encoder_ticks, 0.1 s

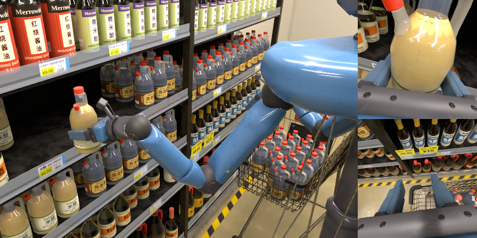R joints -19 33 91 19 -89 154, 659 58 1085, 41 48 -78, 77 -64 0, 52. L joints 96 32 110 42 -77 155, 162 836 1275, 58 77 -26, 80 -60 0, 84. Torso joints 731. Camera -773 688 1769, 88 -15 -45, -17 -99 1
1837,2428,3078,2268,1034,3801,52,3141,2414,3299,2530,1173,3808,84,731

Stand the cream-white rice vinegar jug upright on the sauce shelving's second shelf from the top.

1840,2428,3077,2270,1035,3798,52,3142,2414,3305,2531,1170,3812,76,731
